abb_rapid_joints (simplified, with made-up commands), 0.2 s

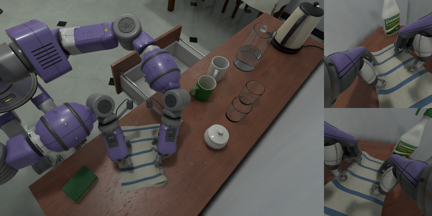R joints 127 -17 -92 74 -126 98 -52, 535 208 864, 16 23 -96, 82 -57 0, 37, tips 15 11 124, 15 83 125, 6 43 74, -10 40 66. L joints -31 122 54 78 141 -52 -35, 589 282 863, -17 -22 -96, -78 62 0, 37, tips 15 -11 124, 15 -82 125, 6 -43 75, -10 -40 66. Torso joints 279. Camera 728 101 1545, -32 41 -85, 70 71 8
T_ROB_R: MoveAbsJ [127.4,-16.6,-92.1,73.7,-126.4,98.0,-51.5], v10, fine, tool0;
T_ROB_R: g_MoveTo 36.7;
T_ROB_R: Set_thumb [15.0,11.4,124.1];
T_ROB_R: Set_index [14.7,82.7,125.5];
T_ROB_R: Set_middle [6.0,43.4,74.2];
T_ROB_R: Set_ring [-10.0,40.4,66.0];
T_ROB_L: MoveAbsJ [-31.4,122.4,53.6,77.7,140.7,-51.6,-34.8], v10, fine, tool0;
T_ROB_L: g_MoveTo 36.6;
T_ROB_L: Set_thumb [15.0,-11.2,124.5];
T_ROB_L: Set_index [15.1,-82.1,125.2];
T_ROB_L: Set_middle [6.2,-43.4,74.6];
T_ROB_L: Set_ring [-9.9,-40.2,66.4];
Set_torso [279.5];

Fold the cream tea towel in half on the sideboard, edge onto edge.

T_ROB_R: MoveAbsJ [126.6,-16.5,-93.0,73.9,-126.9,97.3,-51.1], v50, fine, tool0;
T_ROB_R: g_MoveTo 36.6;
T_ROB_R: Set_thumb [15.3,12.0,124.7];
T_ROB_R: Set_index [14.8,82.5,125.5];
T_ROB_R: Set_middle [6.0,43.5,74.0];
T_ROB_L: MoveAbsJ [-32.5,122.4,53.6,77.8,140.8,-50.6,-35.3], v50, fine, tool0;
T_ROB_L: g_MoveTo 36.8;
T_ROB_L: Set_thumb [14.7,-11.2,123.9];
T_ROB_L: Set_index [15.2,-81.9,125.0];
T_ROB_L: Set_middle [6.4,-42.8,74.2];
T_ROB_L: Set_ring [-9.9,-40.2,65.6];
